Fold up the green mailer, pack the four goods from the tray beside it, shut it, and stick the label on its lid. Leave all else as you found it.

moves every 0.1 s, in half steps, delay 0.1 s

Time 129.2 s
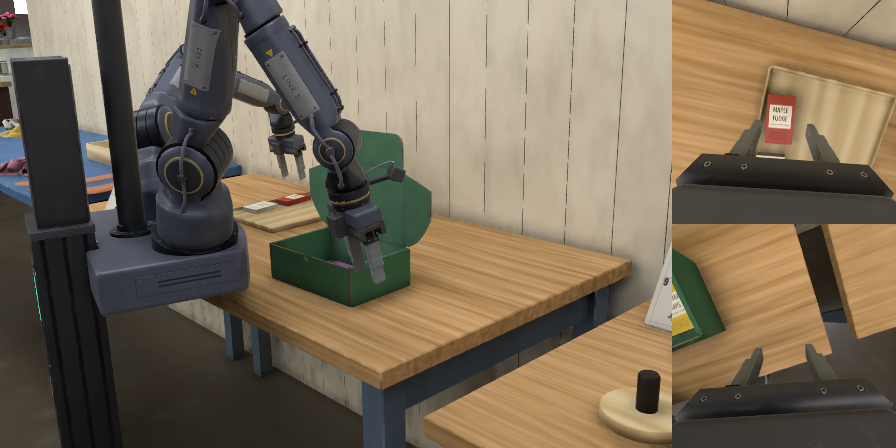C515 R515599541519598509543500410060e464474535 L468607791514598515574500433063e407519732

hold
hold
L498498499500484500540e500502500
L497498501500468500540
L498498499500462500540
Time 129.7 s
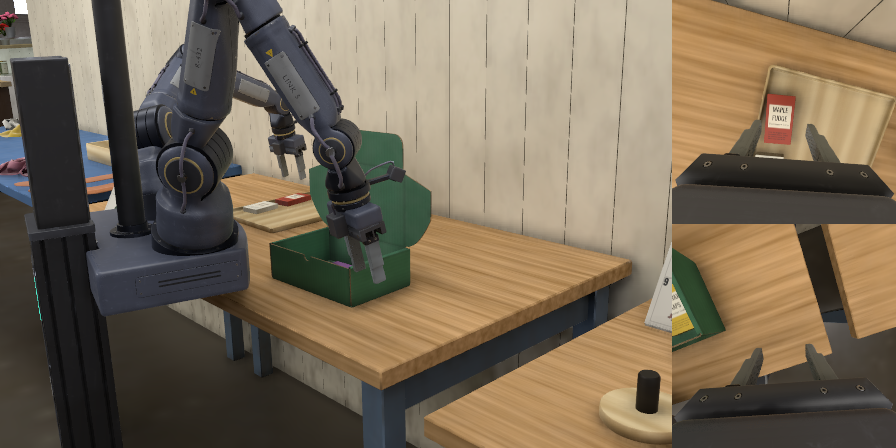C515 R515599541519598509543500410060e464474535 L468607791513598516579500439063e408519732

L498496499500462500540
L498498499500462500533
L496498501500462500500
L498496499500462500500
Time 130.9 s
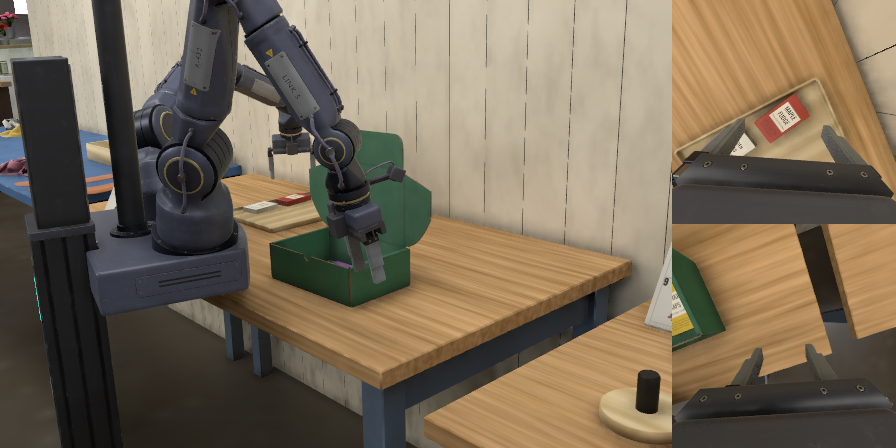C515 R515599541519598509543500410060e464474535 L467607791496598520598500520110e420517729

L496498499500462500500
L498496499500462500500
L498498499500462500500
L496498499500462500500
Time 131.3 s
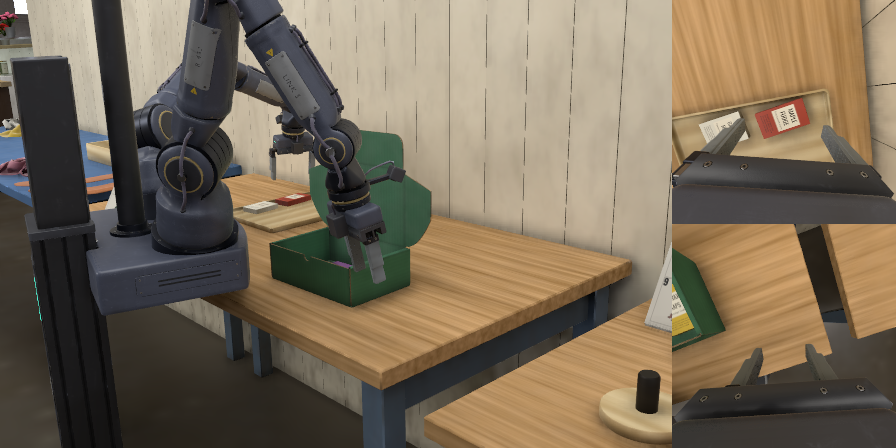C515 R515599541519598509543500410060e464474535 L467607791490598518588500547110e423519729

L497498497500462500500
L497498497500462500500
L497498497500464500500
L498496499500478500500
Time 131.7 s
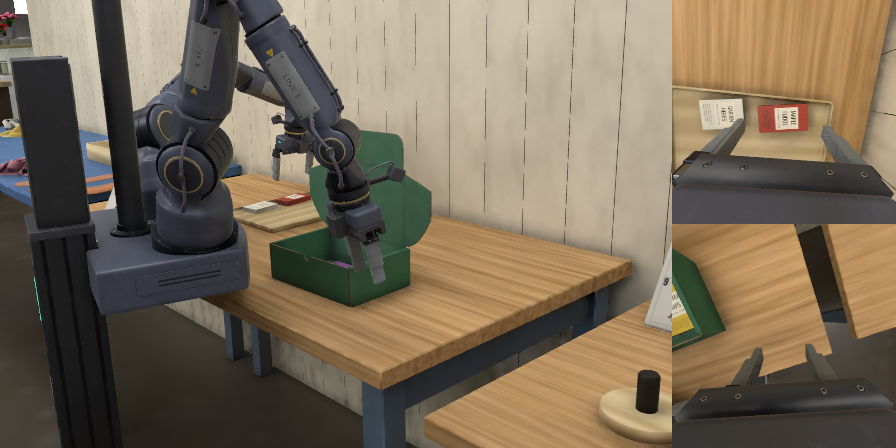C515 R515599541519598509543500410060e464474535 L467607791486598515571500570110e427521728

hold
hold
L499500497
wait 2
L498524499
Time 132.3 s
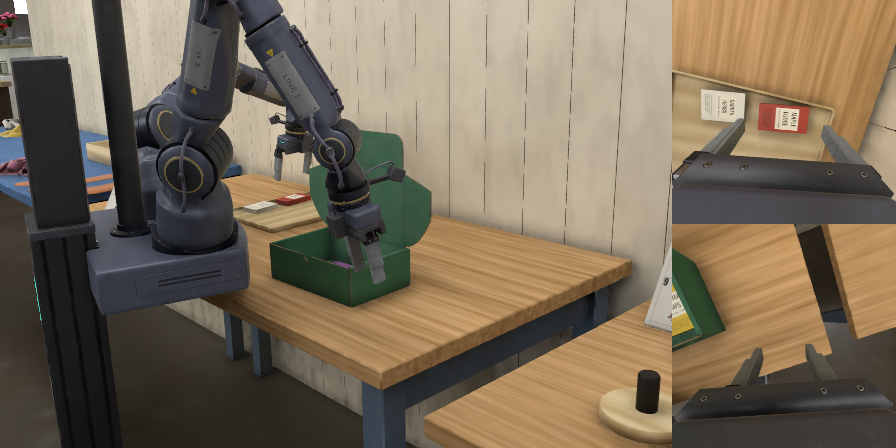C515 R515599541519598509543500410060e464474535 L467607791484598514567500575110e427521728

L498548499503502499500
L496562499
L498556499
L498544499
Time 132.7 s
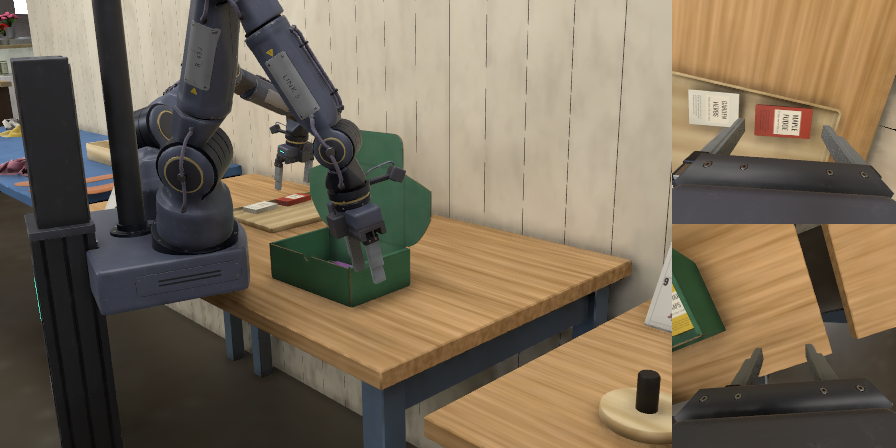C515 R515599541519598509543500410060e464474535 L466617791485598514567499574110e428527730

L498532499
L498522499
L499522497
L499514497
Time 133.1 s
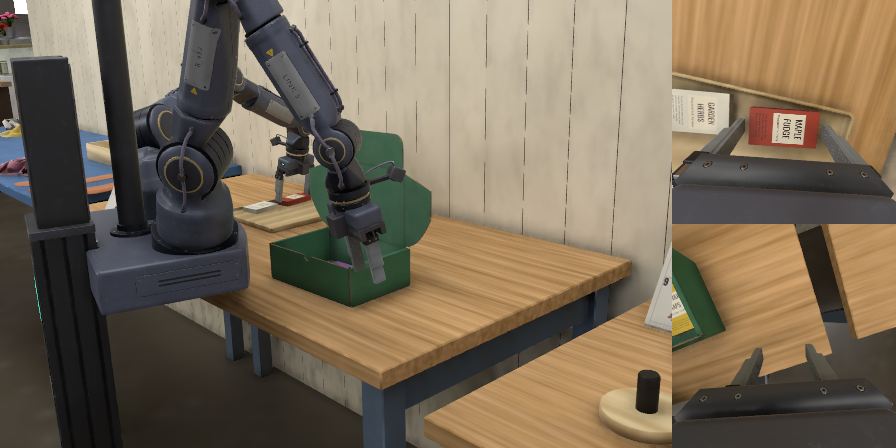C515 R515599541519598509543500410060e464474535 L466624791485598515567499574110e429531730

hold
hold
L498498499500500500494
hold
hold
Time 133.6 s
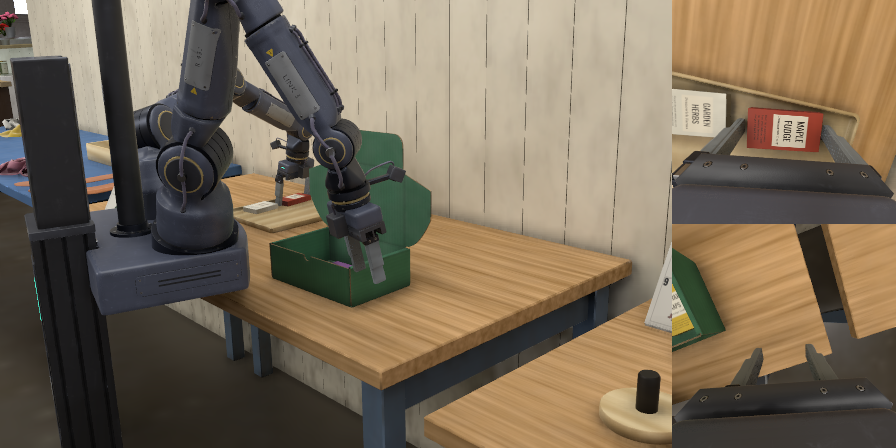C515 R515599541519598509543500410060e464474535 L466626791485598515567499574110e429531730

hold
hold
L501498498500500500494
hold
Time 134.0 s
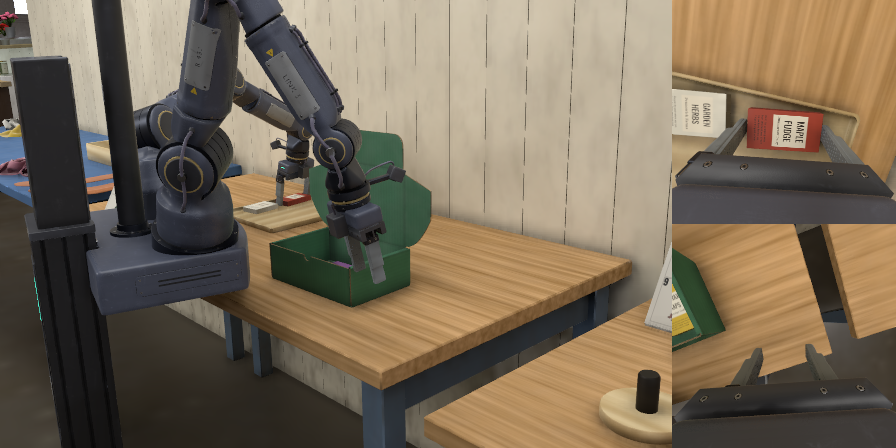C515 R515599541519598509543500410060e464474535 L466626791485598515567499574100e429532730

L499498497500500500494
hold
L498498499
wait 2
L499452497e488476498
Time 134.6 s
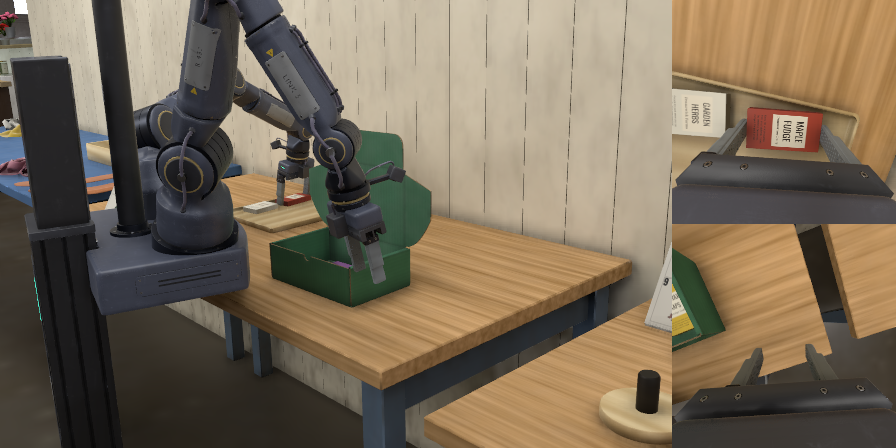C515 R515599541519598509543500410060e464474535 L466626791485598515567499574099e430532730

L497408495
L497388482500506500500
L496404461500512500500
L494434433500520500500
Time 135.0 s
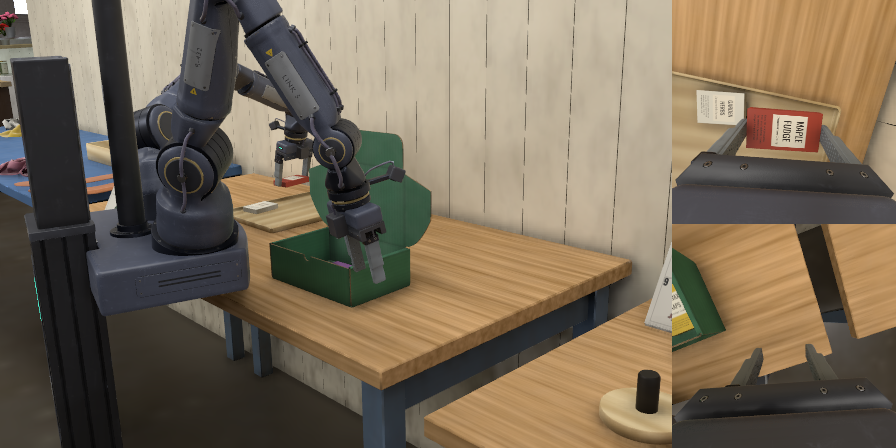C515 R515599541519598509543500410060e464474535 L466604786486598516572499570099e425517727

L491464407500530500500
L492488393500534500500
L490494390498534499500e468440467
L490496392497534501500e472450470
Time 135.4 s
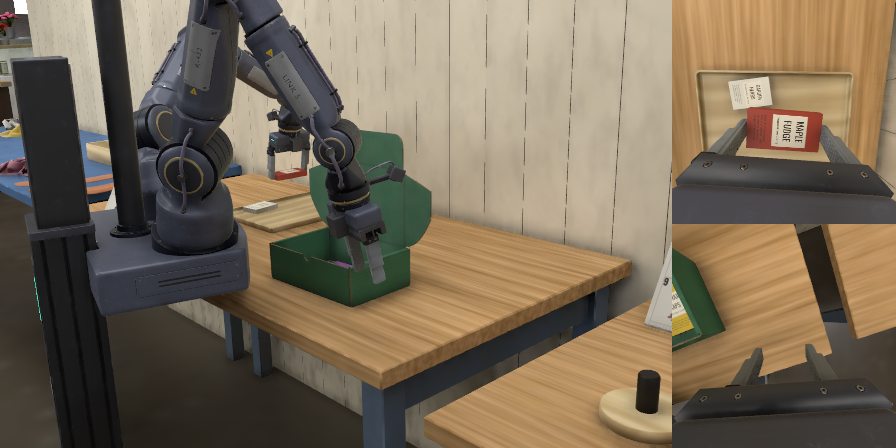C515 R515599541519598509543500410060e464474535 L465602766490598519585499553099e417500719

L490498390499536502500e477454468
L492498391500536500500
L490498392500534500500
L490498390497534501500
